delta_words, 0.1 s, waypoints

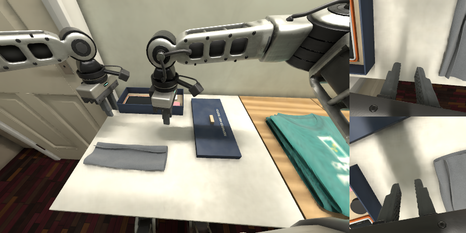R -24 288 273, 0 100 0, -18 0 -98, 24. L -227 287 311, 0 100 0, -18 0 -98, 24. Base. Head -6 46. Camera 382, 0 72 70, 100 0 0

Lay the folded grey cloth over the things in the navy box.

R down 1 cw 1 L right 0 tipaway 0 B499500500 E499498
